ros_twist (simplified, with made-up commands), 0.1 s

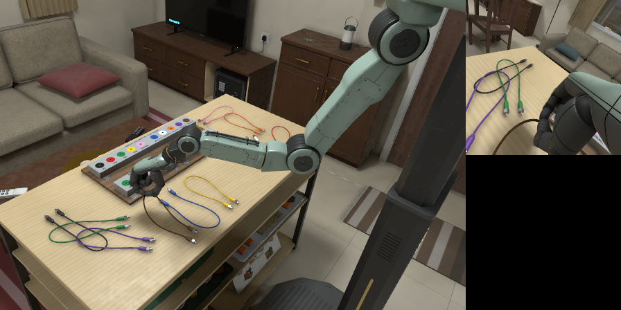R 578 402 88, -5 19 -98, 93 37 2, 0, tips 22 45 128, 25 62 131, 8 53 80, -14 50 71. Base. Camera -179 964 931, 49 -65 -58, -76 -64 9

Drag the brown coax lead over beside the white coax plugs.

twist: {linear: {x: -0.111, y: -0.031, z: 0.199}, angular: {x: 0.07, y: 0.01, z: -0.49}}
gripper: {position: 0.000}
thumb: {thumb_x: 0.000, thumb_y: 0.000, thumb_z: 0.000}
index: {index_x: 0.000, index_y: 0.000, index_z: 0.000}
middle: {middle_x: 0.000, middle_y: 0.000, middle_z: 0.000}
ring: {ring_x: 0.000, ring_y: 0.000, ring_z: 0.000}
cmd_vel: {linear: {x: 0.000, y: 0.000}, angular: {z: 0.00}}
